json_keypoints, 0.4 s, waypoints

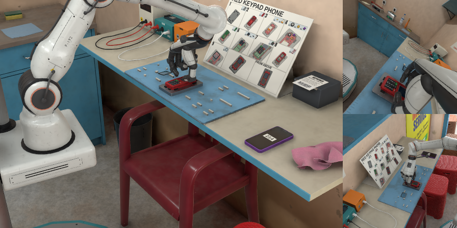R 590 89 41, -7 -2 -100, -16 99 -1, 20, tips 24 38 155, 24 96 157, 9 62 105, -14 57 94, -30 55 85. Base. Camera -131 -1332 791, 37 79 -49, 90 -44 -2
{"arm": {"points": [597.9, 91.6, 160.3, 593.2, 69.6, 40.8, 586.8, 109.0, 40.5], "thumb": [24.2, 37.6, 155.0], "index": [24.2, 95.7, 156.9], "middle": [8.9, 62.0, 105.4], "ring": [-14.2, 56.6, 93.6], "little": [-30.3, 55.3, 84.7]}, "base": [0.0, 0.0, 0.000]}

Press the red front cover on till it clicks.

{"arm": {"points": [594.6, 90.7, 168.5, 597.4, 72.8, 48.5, 592.2, 107.8, 48.4], "thumb": [24.0, 41.0, 155.0], "index": [24.6, 92.4, 156.7], "middle": [8.9, 62.2, 105.2], "ring": [-14.3, 56.6, 94.2], "little": [-29.8, 55.4, 84.8]}, "base": [-0.1, -0.2, 0.000]}
